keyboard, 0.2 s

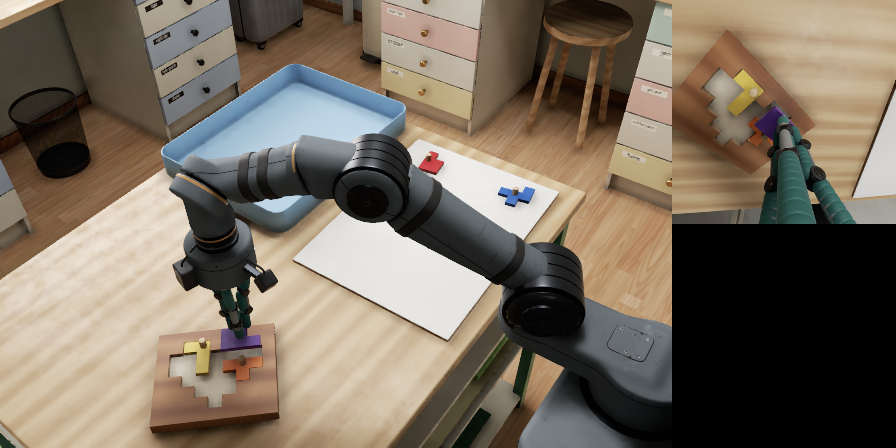R -201 892 715, 2 100 -1, -11 1 99, 10. Camera 957, -3 68 73, 100 5 0

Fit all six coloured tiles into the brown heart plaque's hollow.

> f4 s1 x4
